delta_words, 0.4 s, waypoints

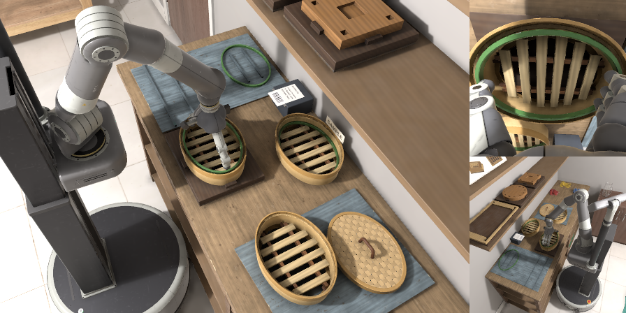R -79 1220 1001, 1 100 0, -43 0 90, 152, tips 0 -110 164, 30 108 166, 0 111 164, -30 108 166. Base. Camera 2134, 0 79 61, 100 0 0

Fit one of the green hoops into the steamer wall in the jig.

R down 4t500497498i500502499m500500500r500503498 B500500500
